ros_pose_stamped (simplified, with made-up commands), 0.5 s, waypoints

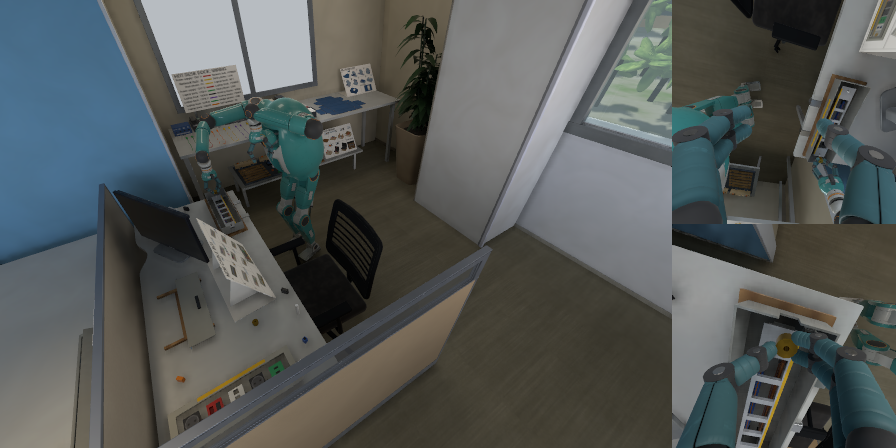R 520 -133 829, 1 -2 -100, -100 -7 -1, 13, tips 0 -15 145, 12 16 146, -12 15 146. L 355 237 1120, 1 0 -100, 100 -9 1, 73, tips 0 46 145, 12 -44 147, -12 -44 147. Base. Camera 1056 1437 1815, -54 -52 -66, -68 73 -3
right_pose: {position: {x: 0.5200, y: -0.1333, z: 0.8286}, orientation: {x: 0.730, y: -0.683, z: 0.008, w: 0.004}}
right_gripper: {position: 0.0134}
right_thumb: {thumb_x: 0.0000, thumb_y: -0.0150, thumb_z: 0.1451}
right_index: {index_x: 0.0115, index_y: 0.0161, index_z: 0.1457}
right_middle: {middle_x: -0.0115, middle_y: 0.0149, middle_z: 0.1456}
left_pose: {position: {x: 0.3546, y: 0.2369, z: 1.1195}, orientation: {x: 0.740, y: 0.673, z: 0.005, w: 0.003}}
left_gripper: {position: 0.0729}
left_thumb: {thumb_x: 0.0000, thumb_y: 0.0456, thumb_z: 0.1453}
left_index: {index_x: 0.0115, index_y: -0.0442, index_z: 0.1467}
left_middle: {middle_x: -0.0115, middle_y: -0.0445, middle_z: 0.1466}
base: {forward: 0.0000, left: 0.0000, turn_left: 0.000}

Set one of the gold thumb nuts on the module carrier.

right_pose: {position: {x: 0.5264, y: -0.1281, z: 0.8180}, orientation: {x: 0.727, y: -0.686, z: 0.004, w: 0.006}}
right_gripper: {position: 0.0000}
right_thumb: {thumb_x: 0.0000, thumb_y: -0.0012, thumb_z: 0.1392}
right_index: {index_x: 0.0115, index_y: 0.0040, index_z: 0.1408}
right_middle: {middle_x: -0.0115, middle_y: 0.0057, middle_z: 0.1424}
left_gripper: {position: 0.0737}
left_thumb: {thumb_x: 0.0000, thumb_y: 0.0462, thumb_z: 0.1455}
left_index: {index_x: 0.0115, index_y: -0.0450, index_z: 0.1466}
left_middle: {middle_x: -0.0115, middle_y: -0.0448, middle_z: 0.1466}
base: {forward: 0.0000, left: -0.0001, turn_left: 0.000}
